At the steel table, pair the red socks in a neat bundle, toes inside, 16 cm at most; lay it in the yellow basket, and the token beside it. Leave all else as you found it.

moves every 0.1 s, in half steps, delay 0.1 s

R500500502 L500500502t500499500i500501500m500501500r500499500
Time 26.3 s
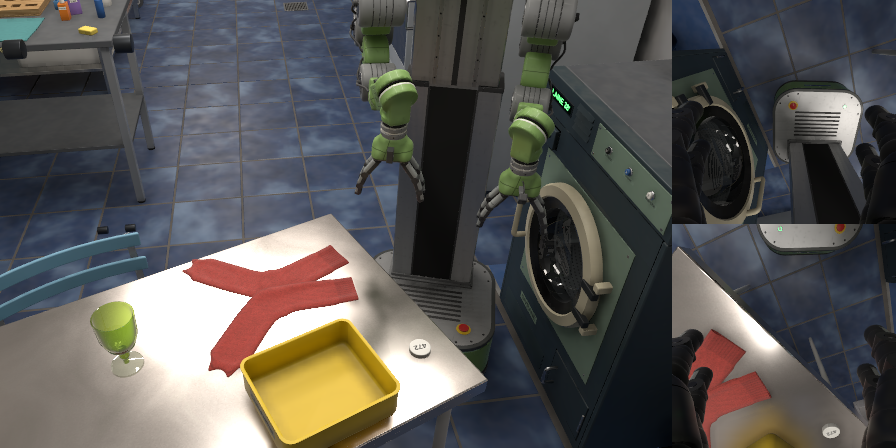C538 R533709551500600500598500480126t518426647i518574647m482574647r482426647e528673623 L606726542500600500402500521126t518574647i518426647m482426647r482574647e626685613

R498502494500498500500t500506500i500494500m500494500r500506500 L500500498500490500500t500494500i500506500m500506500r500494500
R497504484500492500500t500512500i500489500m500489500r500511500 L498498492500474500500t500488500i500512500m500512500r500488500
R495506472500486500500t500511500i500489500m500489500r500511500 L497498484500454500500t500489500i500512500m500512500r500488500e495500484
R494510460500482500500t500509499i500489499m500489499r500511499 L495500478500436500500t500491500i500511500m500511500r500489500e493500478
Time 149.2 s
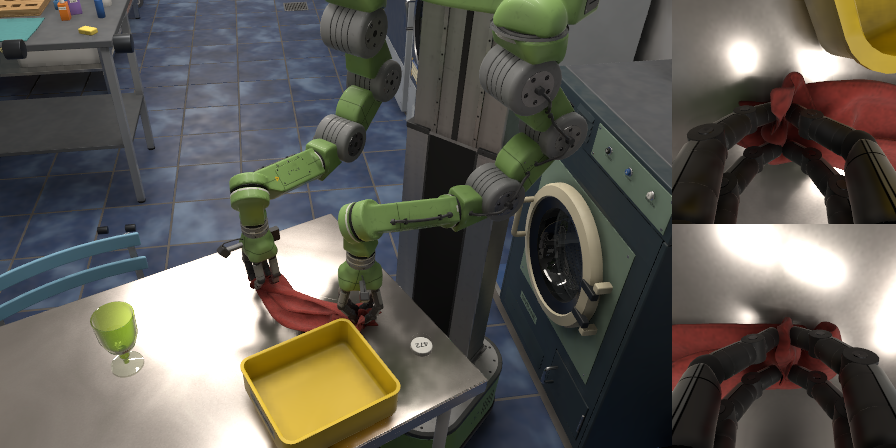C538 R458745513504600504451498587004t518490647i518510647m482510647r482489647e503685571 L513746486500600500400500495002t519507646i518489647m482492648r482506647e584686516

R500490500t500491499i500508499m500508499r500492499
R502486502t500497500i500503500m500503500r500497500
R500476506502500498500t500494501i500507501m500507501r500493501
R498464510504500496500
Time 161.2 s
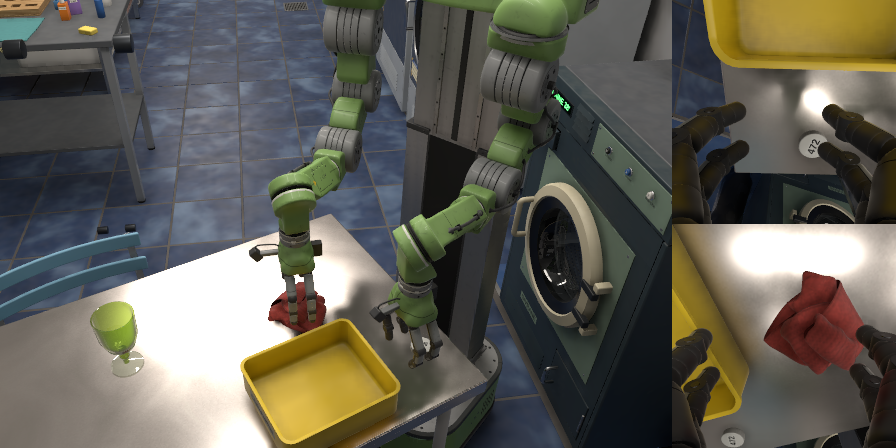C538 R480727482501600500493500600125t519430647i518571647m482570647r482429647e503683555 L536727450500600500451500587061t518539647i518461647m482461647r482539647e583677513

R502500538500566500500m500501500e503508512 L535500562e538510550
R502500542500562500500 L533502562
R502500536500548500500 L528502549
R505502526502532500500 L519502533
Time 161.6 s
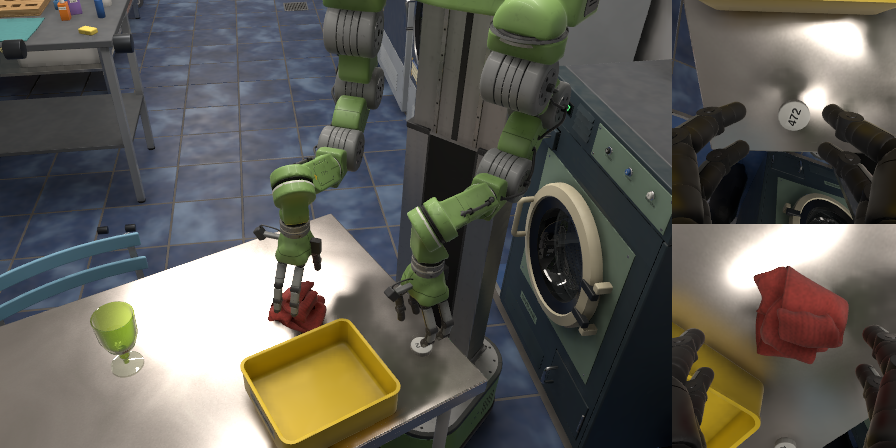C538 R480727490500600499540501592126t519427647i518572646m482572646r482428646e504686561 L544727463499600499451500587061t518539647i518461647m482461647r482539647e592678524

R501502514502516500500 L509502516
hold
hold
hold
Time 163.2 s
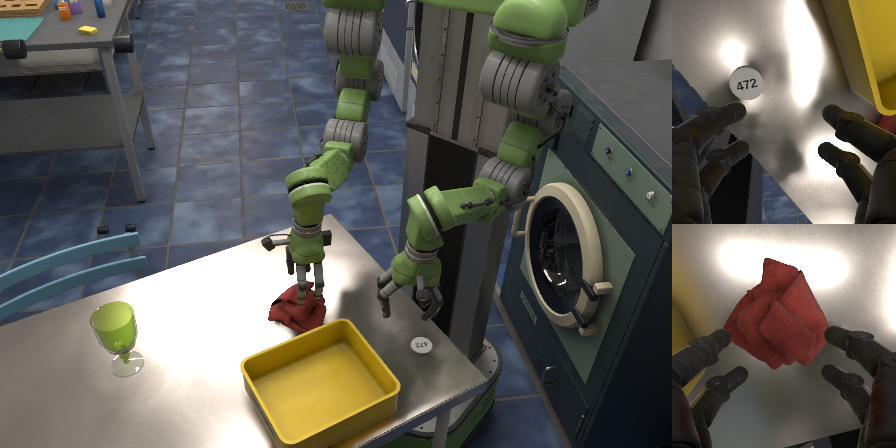C538 R483730493492600505466493594069t518453647i518538647m482538647r482463647e507682563 L535724470488599506401489491061t518539647i518461647m482461647r482539647e590686521

R506508502506468502500t500509500i500495500m500495500r500505500 L486498507508458500500
R506506500504468502500t500512500 L488500507508458500500
R506508500506468502500t500503500i500492499m500492499r500508499 L488500507510458500500
R504508502506468502500t500512497i500479494m500478494r500521494 L488498507510456500500
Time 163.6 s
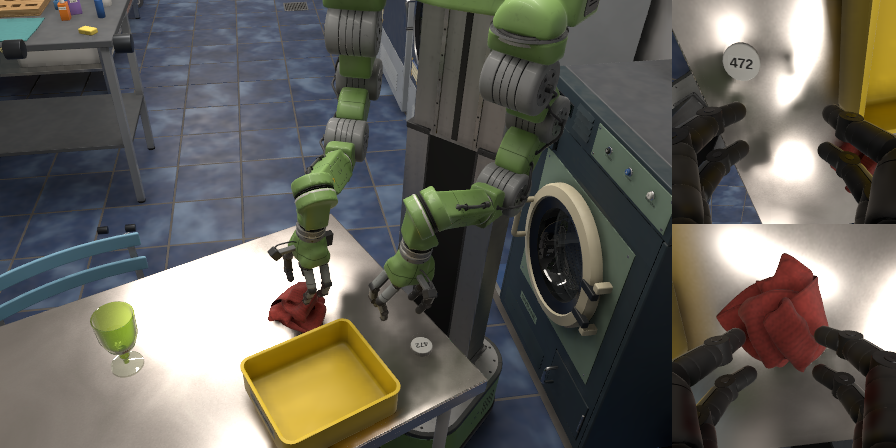C538 R484731493489599506444488582050t518465647i518532647m482532647r482468647e507681563 L531725471485599508409490459061t518539647i518461647m482461647r482539647e589688520

R504508502506468502500t500503500i500501500m500501500r500499500 L486498505510456502500
R506510500506468502500i500506501m500506501r500494501 L488500505510456502500e498504498
R506510500508468502500 L488500507512454501500e498500498
R506510500508468502500 L488498507512454501500
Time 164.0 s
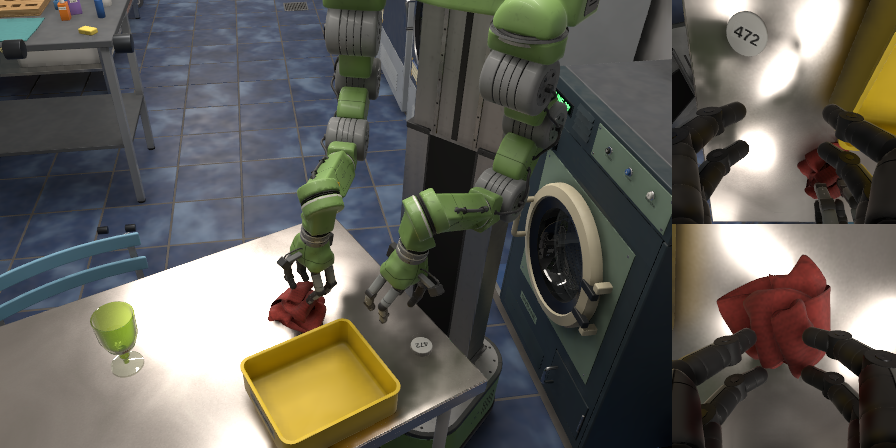C538 R485734493485599509426483565043t518469646i518528646m482528646r482472646e508680563 L528724472481598511429494430061t518539647i518461647m482461647r482539647e588690519

R506510500506470502500 L490498506510460500500
R504508502504476502500 L492500506510468500500
R502504502504488500500 L496500504506482500500
hold
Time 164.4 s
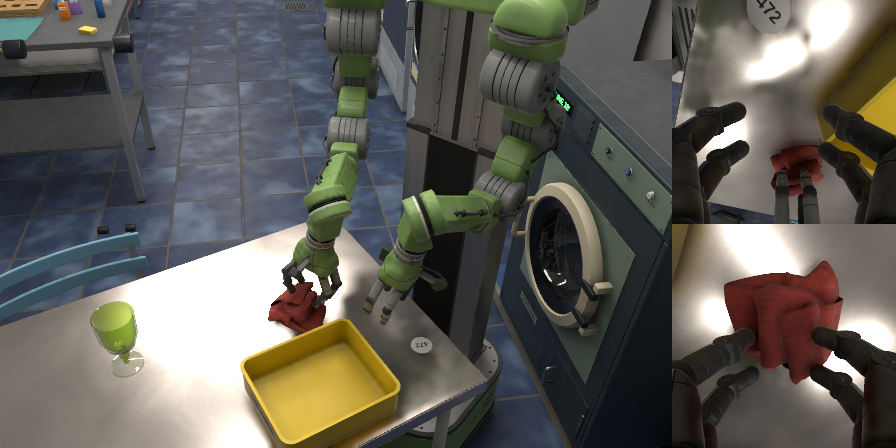C538 R485736493482598510415479548046t518469647i518531646m482530646r482470646e508680562 L526725473478597513450500413061t518539647i518461647m482461647r482539647e588692518

hold
hold
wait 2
R502498504 L500498504
hold
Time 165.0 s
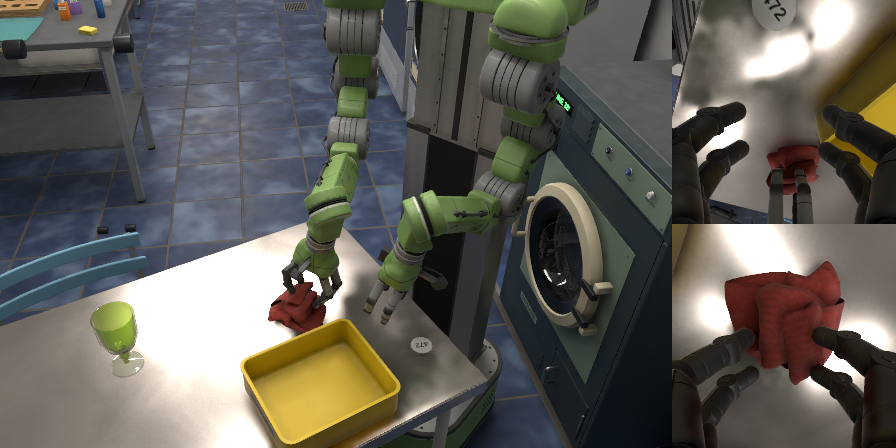C538 R486736493482598511415479548046t518469647i518531646m482531646r482469646e508680562 L526725473478597513451500413061t518539647i518461647m482461647r482539647e588692518

hold
L502498502
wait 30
R496498502500500496500t500496500i500504500m500504500r500496500
R492498504502500492500t500493500i500507500m500508500r500492500
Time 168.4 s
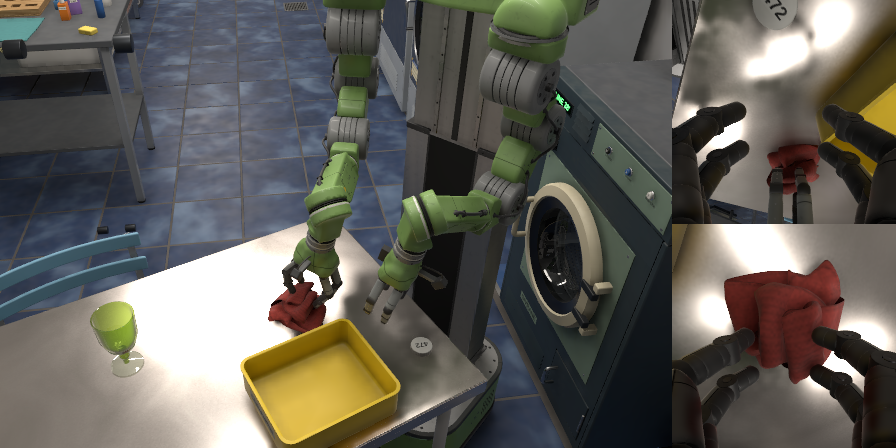C538 R485736493483598511415480548047t518468647i518531646m482531646r482469646e508680562 L526724473478597513451500413061t518539647i518461647m482461647r482539647e588692518

R492500504504500492500i500507500m500507500r500493500
R494500502506502492500
R494500502506502492500
R496502502506500492500
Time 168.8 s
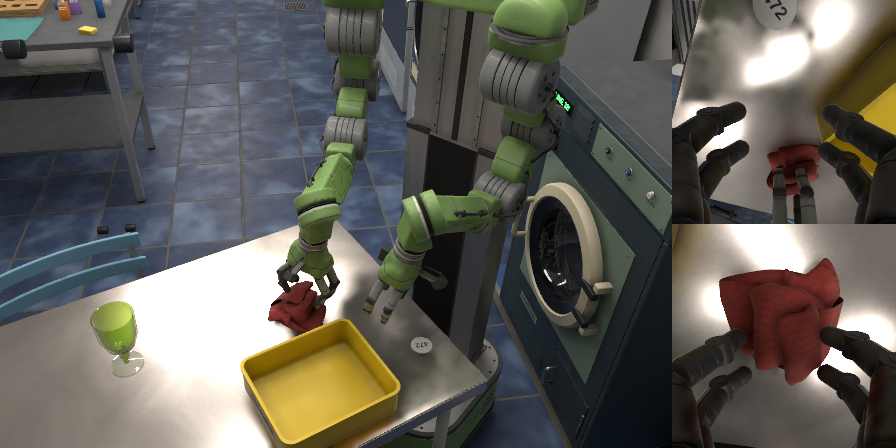C538 R484736493490598515414484548059t518462647i518538646m482538646r482462646e506679559 L526724473478597513451500413061t518539647i518461647m482461647r482539647e588692519

R498512500508500492500
R496520500508502490500t500503500i500497500m500497500r500503500
R496516500506502492500t500505500i500495500m500495500r500505500
R498510500504500496500t500505500
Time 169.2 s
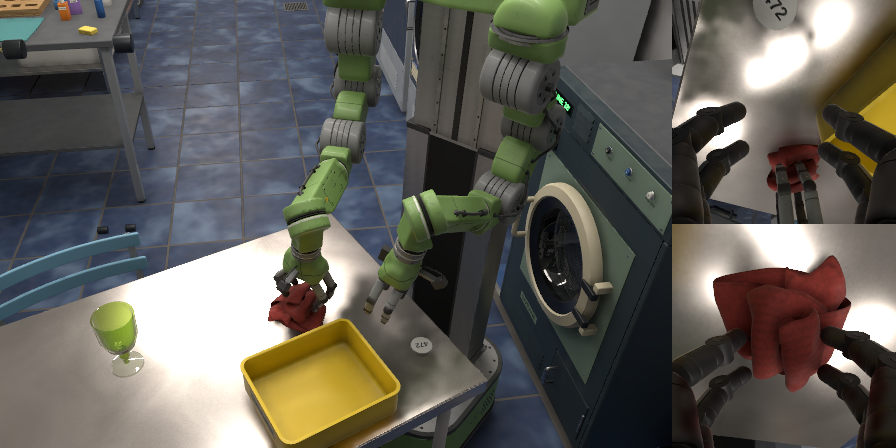C538 R483739493496598521413486548055t518465647i518536646m482536646r482464646e504678555 L526724473478597513451500413061t518539647i518461647m482461647r482539647e588692519

R500504500t500505500i500495500m500495500r500505500
Rt500505500i500495500m500495500r500505500
Rt500505500i500495500m500495500r500505500
R500500502t500505500i500495500m500495500r500505500
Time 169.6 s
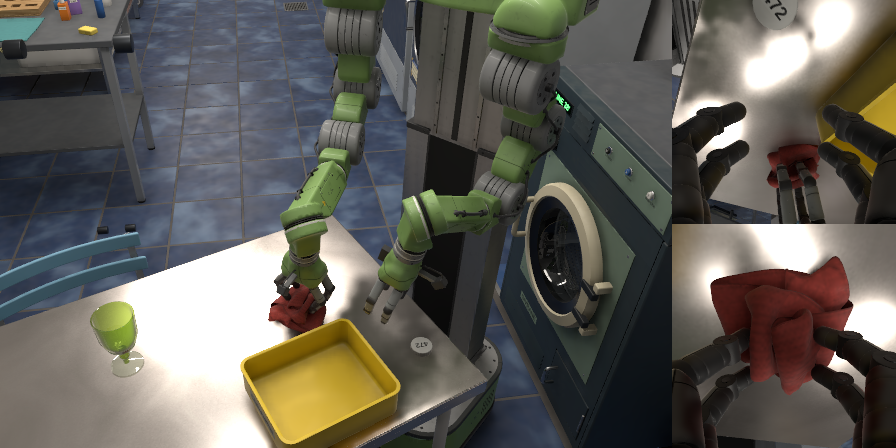C538 R483740493496598522413486547044t518471647i518530646m482530646r482470646e504678554 L526724474478597513451500413061t518539647i518461647m482461647r482539647e588692519

Rt500505500i500495500m500495500r500505500
Rt500505500i500495500m500495500r500505500
R500500502t500505500i500495500m500495500r500505500
Rt500505500i500495500m500495500r500505500
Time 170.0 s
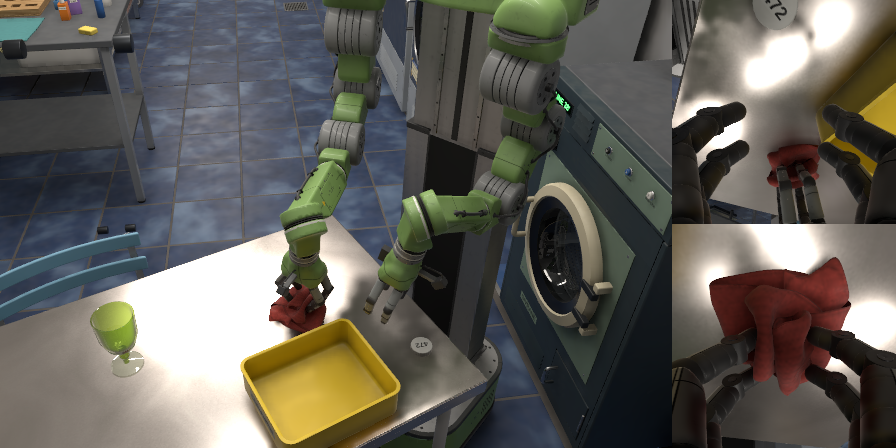C538 R483740493496598522413486547032t518477647i518525646m482525646r482475646e504678554 L526724473478597513451500413061t518539647i518461647m482461647r482539647e588692519

R500498504t500505500i500495500m500495500r500505500
Rt500505500i500495500m500495500r500505500
R498500502t500505500i500495500m500495500r500505500
Rt500505500i500495500m500495500r500505500
